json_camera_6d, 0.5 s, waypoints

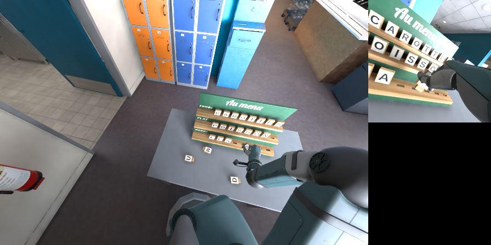R 384 166 748, 7 8 99, 60 -80 3, 0, tips 52 59 112, 20 42 64, 4 51 119. Base. Head 70 58. Camera 828, 0 -54 -84
{"arm": {"position": [0.384, 0.166, 0.748], "rotation": [-0.800, -0.590, 0.108, 0.595, -0.803, 0.026], "gripper": 0.000, "thumb": [0.052, 0.059, 0.112], "index": [0.020, 0.042, 0.064], "middle": [0.004, 0.051, 0.119]}, "base": [0.000, 0.000, 0.000], "head": [1.220, 1.005]}

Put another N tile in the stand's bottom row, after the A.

{"arm": {"position": [0.355, 0.140, 0.780], "rotation": [-0.913, -0.375, 0.161, 0.376, -0.926, -0.024], "gripper": 0.000, "thumb": [0.047, 0.062, 0.112], "index": [0.021, 0.043, 0.063], "middle": [0.004, 0.050, 0.118]}, "base": [0.000, 0.000, 0.000], "head": [1.218, 1.005]}
